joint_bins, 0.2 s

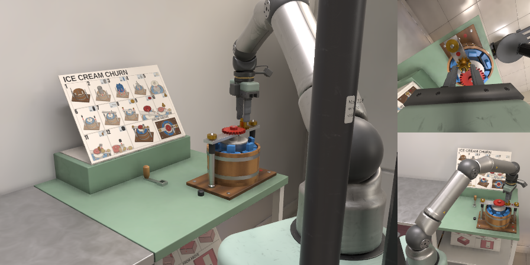R joints 17 46 -1 68 1 66 73, 652 -196 209, 0 0 -100, -100 2 0, 32. Torso joints 573. Base. Camera -409 505 512, 86 -43 -27, -45 -89 -1

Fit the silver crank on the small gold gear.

123 122 132 124 125 138 120 73 128 128 128 128
